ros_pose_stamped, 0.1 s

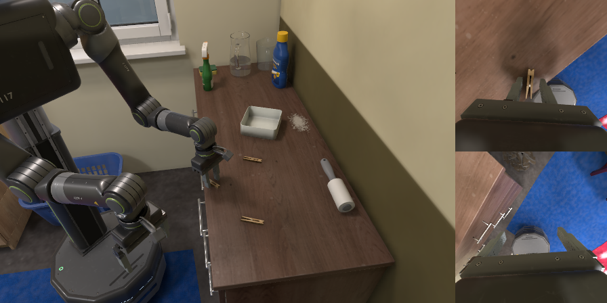R 591 -54 118, 0 0 -100, 0 -100 0, 110. L 507 284 24, 8 -1 -100, -5 -100 0, 36. Camera 1019 -239 785, -48 58 -66, 79 61 -4
right_pose: {position: {x: 0.5910, y: -0.0541, z: 0.1183}, orientation: {x: 1.000, y: 0.001, z: 0.000, w: 0.001}}
right_gripper: {position: 0.1100}
left_pose: {position: {x: 0.5072, y: 0.2841, z: 0.0237}, orientation: {x: 0.999, y: -0.027, z: 0.042, w: 0.003}}
left_gripper: {position: 0.0360}

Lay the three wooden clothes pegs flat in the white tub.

right_pose: {position: {x: 0.5909, y: -0.0541, z: 0.1181}, orientation: {x: 1.000, y: 0.001, z: 0.000, w: 0.001}}
left_pose: {position: {x: 0.5069, y: 0.2842, z: 0.0150}, orientation: {x: 0.999, y: -0.027, z: 0.044, w: 0.002}}
left_gripper: {position: 0.0070}
